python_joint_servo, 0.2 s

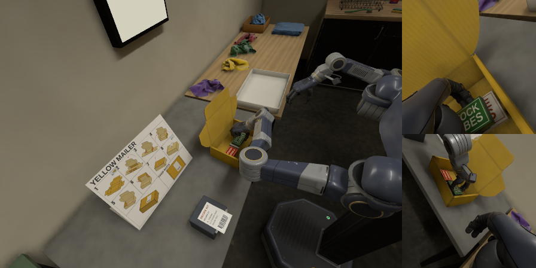R joints 98 84 -70 120 103 -74 -13, 361 -301 185, 0 0 -100, 82 57 0, 67, tips 16 6 124, 24 87 125, 7 87 125, -10 40 66, -22 39 59. L joints 4 82 -98 76 47 -72 81, 562 -51 35, 0 0 -100, -100 0 0, 45, tips 15 -15 124, 24 -74 125, 6 -75 125, -10 -43 56, -22 -42 50. Torso joints 510. Base. Camera 278 625 834, 44 -53 -72, -82 -57 -8
right.servo_j([1.713, 1.469, -1.230, 2.101, 1.797, -1.284, -0.223])
right.gripper.move(0.067)
right.move_thumb(0.016, 0.006, 0.124)
right.move_index(0.024, 0.087, 0.125)
right.move_middle(0.007, 0.087, 0.125)
right.move_ring(-0.010, 0.040, 0.066)
right.move_little(-0.022, 0.039, 0.059)
left.servo_j([0.078, 1.429, -1.706, 1.321, 0.816, -1.252, 1.421])
left.gripper.move(0.045)
left.move_thumb(0.015, -0.015, 0.124)
left.move_index(0.024, -0.074, 0.125)
left.move_middle(0.006, -0.075, 0.125)
left.move_ring(-0.010, -0.043, 0.056)
left.move_little(-0.022, -0.042, 0.050)
torso.move(0.510)
base.move(0.000, 0.000, 0.000)

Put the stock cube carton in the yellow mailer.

right.servo_j([1.712, 1.468, -1.231, 2.098, 1.797, -1.284, -0.225])
right.move_thumb(0.016, 0.005, 0.124)
right.move_little(-0.022, 0.040, 0.059)
left.servo_j([0.101, 1.428, -1.707, 1.344, 0.813, -1.254, 1.419])
left.gripper.move(0.030)
left.move_thumb(0.017, -0.036, 0.121)
left.move_index(0.023, -0.064, 0.123)
left.move_middle(0.006, -0.064, 0.122)
left.move_ring(-0.010, -0.042, 0.056)
left.move_little(-0.021, -0.041, 0.051)
base.move(0.002, -0.006, 0.000)
